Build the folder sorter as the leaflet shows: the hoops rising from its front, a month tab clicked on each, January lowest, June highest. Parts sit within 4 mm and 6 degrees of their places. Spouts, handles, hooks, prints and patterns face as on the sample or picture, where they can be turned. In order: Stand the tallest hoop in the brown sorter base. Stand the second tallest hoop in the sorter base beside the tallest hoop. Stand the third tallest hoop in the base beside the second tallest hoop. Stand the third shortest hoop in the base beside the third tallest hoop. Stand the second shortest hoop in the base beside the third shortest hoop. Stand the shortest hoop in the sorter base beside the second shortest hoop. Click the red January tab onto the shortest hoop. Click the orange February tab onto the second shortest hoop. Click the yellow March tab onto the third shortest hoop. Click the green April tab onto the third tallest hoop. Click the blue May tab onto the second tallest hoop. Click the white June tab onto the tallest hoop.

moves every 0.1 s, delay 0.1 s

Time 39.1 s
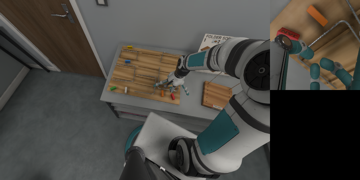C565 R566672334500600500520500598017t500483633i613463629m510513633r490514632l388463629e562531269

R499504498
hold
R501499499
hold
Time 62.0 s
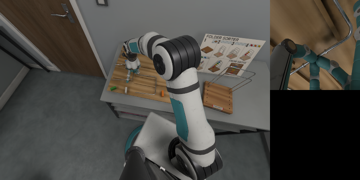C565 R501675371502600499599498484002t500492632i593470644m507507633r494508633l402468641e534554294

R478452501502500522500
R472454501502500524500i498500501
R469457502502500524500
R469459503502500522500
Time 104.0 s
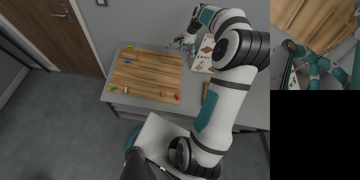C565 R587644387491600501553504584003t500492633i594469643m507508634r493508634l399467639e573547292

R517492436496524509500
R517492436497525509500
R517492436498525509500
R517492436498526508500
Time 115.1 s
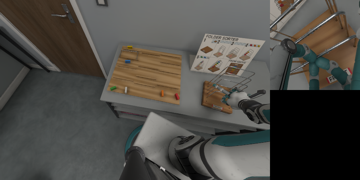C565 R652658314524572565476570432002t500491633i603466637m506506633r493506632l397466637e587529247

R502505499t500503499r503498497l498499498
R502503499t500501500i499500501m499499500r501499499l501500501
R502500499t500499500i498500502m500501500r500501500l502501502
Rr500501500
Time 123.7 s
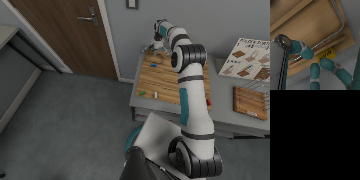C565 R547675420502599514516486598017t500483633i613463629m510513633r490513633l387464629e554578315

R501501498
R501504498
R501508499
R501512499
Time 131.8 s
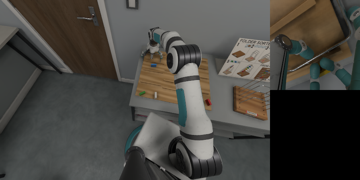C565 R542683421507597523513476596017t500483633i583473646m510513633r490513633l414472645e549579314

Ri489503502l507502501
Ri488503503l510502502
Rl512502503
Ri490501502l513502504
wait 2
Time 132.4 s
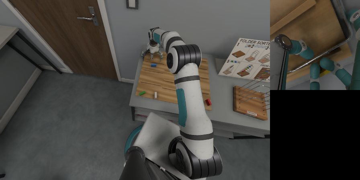C565 R542683421507597523513476596017t500483633i582475646m510513633r490513633l414473644e549579314

R500498497
R501497494501500501500
R501496491501500502500
R501496489500500503500
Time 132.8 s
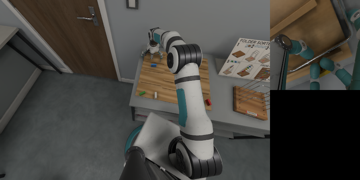C565 R542683419506597524513475596017t500483633i583475645m510513633r490513633l414473644e550576313

R502497487
R503497486500500502500
R504497486
R504498488
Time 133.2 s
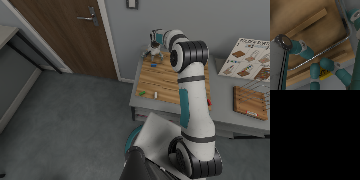C565 R542682414503597524514476596017t500483633i583475645m510513633r490513633l414473644e551570310

R503498491
R502499494
hold
R501498498
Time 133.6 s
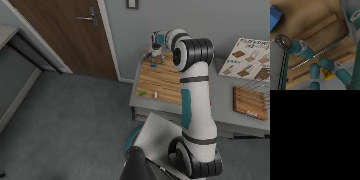C565 R544682411503597524514476596017t500483633i583475645m510513633r490513633l414473644e552568309

hold
hold
Ri508497497l493498496
Ri517494492l486495492
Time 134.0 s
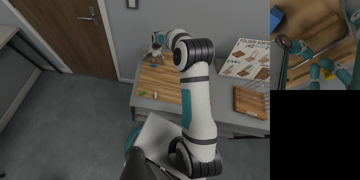C565 R544682411503597524514476596017t500483633i583475645m510513633r490513633l414473644e552568309

Rl484495492
Ri516494491l485495492
Ri513495492l490496494
Ri510496493l491496494
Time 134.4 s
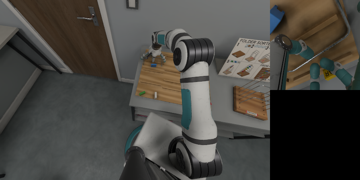C565 R544682411503597524514476596017t500483633i601468637m510513633r490513633l398468636e552568309

Ri508497494l493497495
Ri505498496l494498496
hold
hold
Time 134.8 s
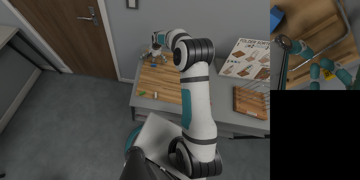C565 R544682411503597524514476596017t500483633i609465631m510513633r490513633l389465630e552568309

R501498500498500500500
R501496502495500500500i502499499
R502493505490500501500
R503491507487500502500
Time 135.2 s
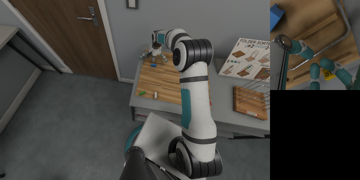C565 R544681412503598518514481597017t500483633i611464630m510513633r490513633l388464629e552572312

R502492506489500502500
R501494503493500501500
R501496500l500499500
R501498499499500500500
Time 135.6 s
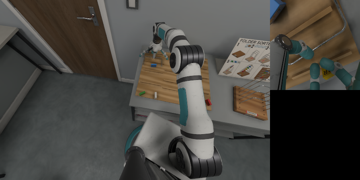C565 R544679414501600504514496599017t500483633i612464629m510513633r490513633l388464629e553581316

hold
hold
Ri501500500l499500500
hold
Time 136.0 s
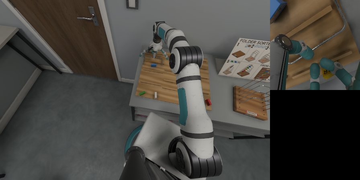C565 R545679414501600504514496599017t500483633i612464629m510513633r490513633l388463629e553582316

hold
R500501498
R500505498
R500510498500500501500
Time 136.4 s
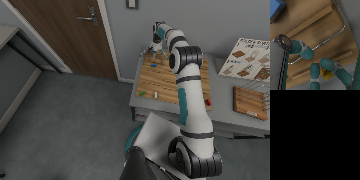C565 R545680414501600504514496599017t500483633i613464629m510513633r490513633l387463629e553582316

R501513499
R501513499
R500510499
R500507498
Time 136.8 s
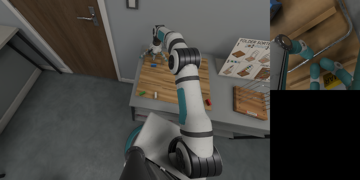C565 R545686414500600503514497599017t500483633i613464629m510513633r490513633l387463629e553585317

R500504498
hold
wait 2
Rt500504500m497497500r502497500
Rt500505500m496496500r503496500
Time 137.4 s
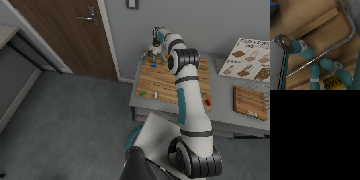C565 R545687414500600503514497599017t500483633i613464629m510513633r490513633l387463629e553586317

Rt500505500m496496500r503496500
Rt500505500m497495499r503496500
Rt500505500m497495499r503496500
Rt500505500m496495500r504496500
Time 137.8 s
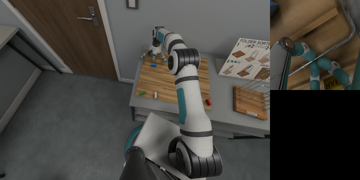C565 R545687414500600504514496599006t500490633i613464629m507509633r493509633l387463629e553586317

Rt500501500m495495501r504495501
Rt500502498m498499497r502499497
Rt500503496i498500502m497498495r503497495l502501502
Rt500504496i496501504l504501504
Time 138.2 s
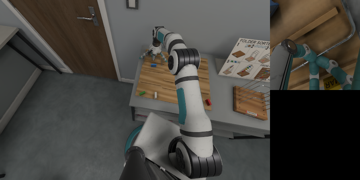C565 R545687414500600504514496599002t500491633i613464629m506506635r493507635l387463629e553586317

Rt500505497i494502505m496496496r505496496l506502505
Ri494502505l506502505
Rt500506497i495502504m495495496r505495496l505502504
Rt500506496i497501502m495495495l504501503
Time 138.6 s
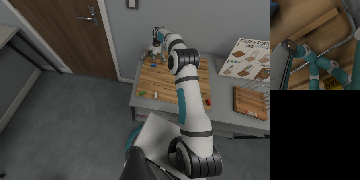C565 R545687414500600503514497599002t500492633i604466637m506507634r493507634l394466636e553586317

Ri498500501r506494495l504501503
R500499499i499500500r505495495
R500497499t500505497m496495496r504496496l504501503
R500491497t500504497m496496496
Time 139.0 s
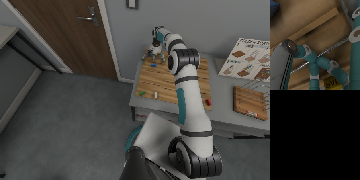C565 R545687414501600503514497599002t500492633i597468642m506507634r494507634l397466638e553586317

R500482495l502501501
R499471489500500501500i505498496l499500499
R498463482499500501500i506498496
R498459478498500500500i507498495r504496497l495499497
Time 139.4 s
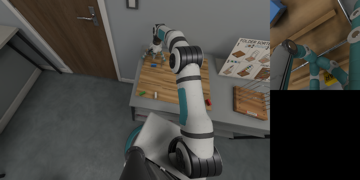C565 R544678411500600503514497599002t500492633i596469643m506507634r494507634l402468642e553575313

R498459478498500500500l495498496
R498460484l495498496
R499461490i504499497l496498497
R500467495499500500500
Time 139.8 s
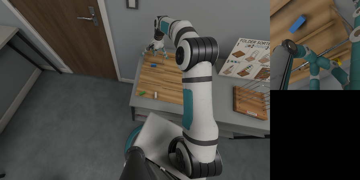C565 R543661404500600502514498599002t500492633i599468641m506507634r494507634l401468641e553562306

R500476498l495499496
R500486499
Ri504499497m496496496
hold
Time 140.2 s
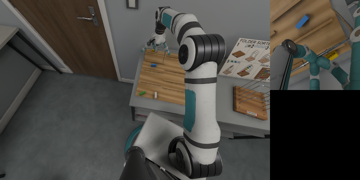C565 R543652403500600501514499599002t500492633i600468640m506507634r494507634l400468640e553561305

R501499499
hold
R503497496499502501500
R508496491498504502500
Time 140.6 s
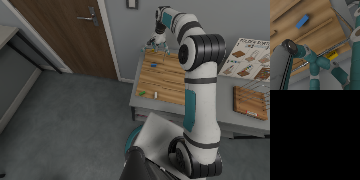C565 R543652403500600500515500599002t500492633i601468639m506507634r494507634l401468640e553561305

R517492483498509504500
R527488473497515506500
R537485464496521508500
R544486457495525510500
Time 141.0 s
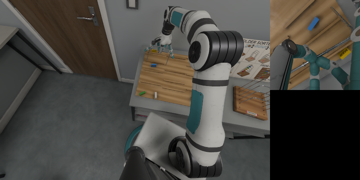C565 R554648392491600497536506593002t500492633i601468639m506507634r494507634l401468640e560552298

R547489453495529511500
R548492452496531511500
R548495452496532510500
R548496451496533510500
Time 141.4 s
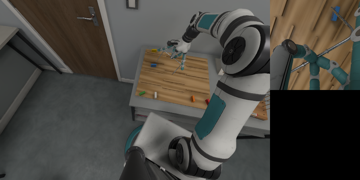C565 R574645372473596499571520567002t500492633i601468639m506507634r494507634l401468640e571540283

R548497451497535510500
R548496451497536510500
R548496451498536510500
R547497451499537509500
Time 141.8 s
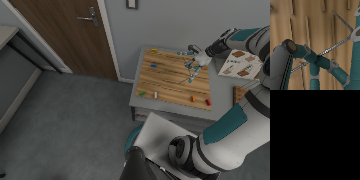C565 R592644354462592512590533527002t500492633i601468639m506507634r494507634l401468640e577534271

R547497450499539509500
R547497450499539509500
R547498451500539508500
R547499452501540508500
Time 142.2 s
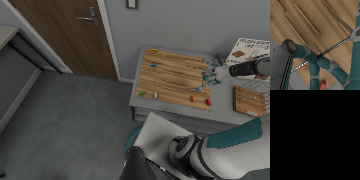C565 R615643331465586537581548467002t500492633i601468639m506507634r494507634l401468640e579528252

R547500452502540508500
R547502453502539507500
R547504454502538507500
R548506455503537506500
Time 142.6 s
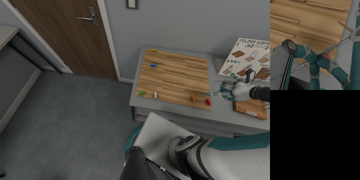C565 R637644312483581557542558430002t500492633i601468639m506507634r494507634l401468640e578526243

R549507456503536506500
R548507456504535506500
R548507459503533505500
R547507462502529505500
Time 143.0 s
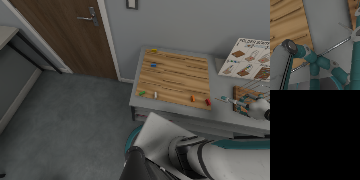C565 R658647293508577564496564423002t500492633i601467639m506507634r494507634l401468640e583527239

R546506472500522505500
R544506484497514505500
R542506496493507505500
R540505506490502506500
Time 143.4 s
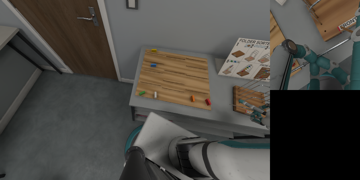C565 R678650284516580558473560425002t500492633i601467639m506507634r494507634l401468640e594531239

R538505511488500505500
R537505512486500504500r503497496
R534504511486500503500i503499498
R530503510487501501500
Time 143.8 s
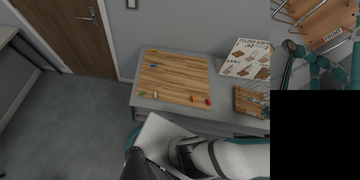C565 R694653289509591541469542415002t500492633i602467639m506507634r494507634l401468640e606538244

R523502507490502499500
R515500505493502499500
R507499502
R502499501499501499500
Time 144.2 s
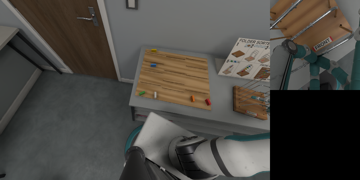C565 R702654291510595530467532411002t500492633i604467637m506507634r494507634l401468640e611542248

hold
hold
hold
hold
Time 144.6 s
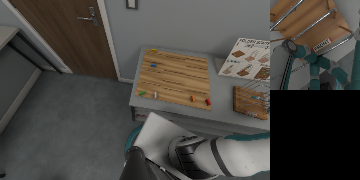C565 R702654291511595530467532411002t500492633i604467637m506507634r494507634l401468640e611542248

hold
R497499500
hold
hold
hold
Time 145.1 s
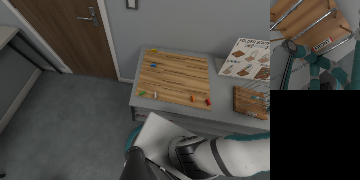C565 R701654291511595530467532411002t500492633i604467637m506507634r494507634l401468640e611542248

R499499500499500500500r504496496l495498496
R499500501498500500500t500508494m494493493r506493494
R500502503496500500500t500511491i499500501m492490490r508490491l496499497
R500503503494500500500i498500502l498499499
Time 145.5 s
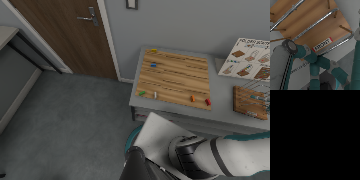C565 R701655292511596527467529410002t500492633i604467637m506507634r494507634l400468640e611542250

R500503504494499500500i497501502l499500499
R500502504494499500500i497501502
R500501502495500500500i497501502l501500500
R500500501i496501503l504501503
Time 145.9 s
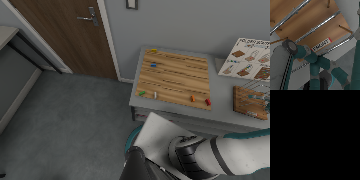C565 R702657293511598518468521408001t500493633i601467639m506507634r494507634l400468639e612544252

R499499501499500500500l506502504
hold
Ri501500499l501500500
Rl500500499
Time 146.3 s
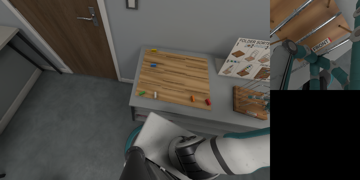C565 R702657294511598517468520408001t500493633i598468642m506507634r494507634l405469643e612544253

R499499499l501500500
R499500499l503501502
R499501499l505502502
R499503499500499499500
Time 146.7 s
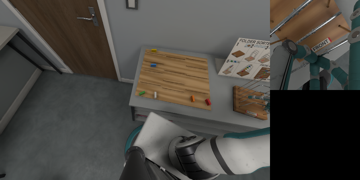C565 R702657294511598517468520408001t500493633i595469643m506507634r494507634l407470644e612544253

R499505499l502501501
R499505499l502500501
R499503499
hold
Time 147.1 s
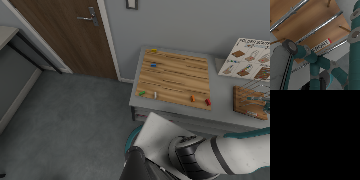C565 R702660293511598517469520407001t500493633i595469643m506507634r494507634l410471645e613545253

hold
hold
R500500499505500501500t500515485m490486485r510487486l499500499
R500500499510499501500t500518482m488484482r512485483
R500501499516498500500t500519482l499500500
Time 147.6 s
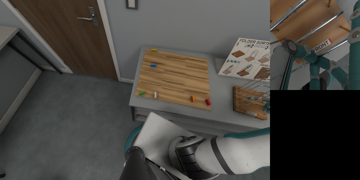C565 R702660293510597522469524408001t500493633i595469643m506507634r494507634l411471645e614545251

R500502500520498499500m488484482r512484482
R500502500522499497500l501500500
R500502500521501495500
R500502500519502493500
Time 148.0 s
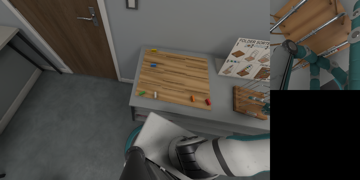C565 R702660295513586549471551419001t500493633i595469643m506507634r495507634l411471645e615545246

R500503501516502492500
R500506500511502494500
R499508500506502496500
R500509501503501498500
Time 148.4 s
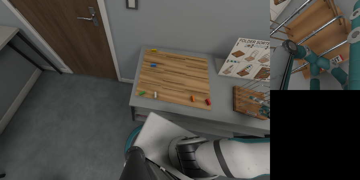C565 R703662295523573564475568431001t500493633i595469643m506507634r495507634l411471645e617545243

R500510501
R501509501
R501507500
hold
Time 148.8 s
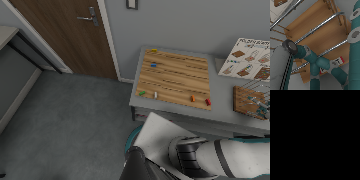C565 R703664296524572565476570433001t500493633i595469643m506507634r494507634l411471645e618547243

hold
R501508500
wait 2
R501504500t500510492i502499499m493491492r507492492
R501500500t500501500i501500500m500499500r501500500
R501499500t500499500m500501500r500501500
